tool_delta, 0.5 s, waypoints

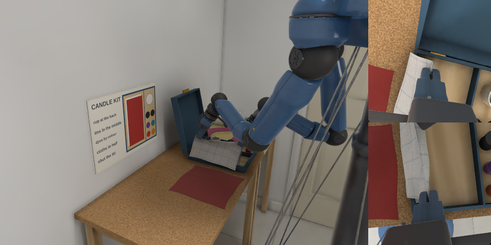R 273 494 1124, -37 90 23, 43 -6 90, 3. L 81 494 1215, -37 90 23, 42 -6 90, 3. Base. Camera 626, 0 33 94, 100 0 0

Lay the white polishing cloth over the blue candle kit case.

R471544550494499502501 L471552551495500503501 B500500500
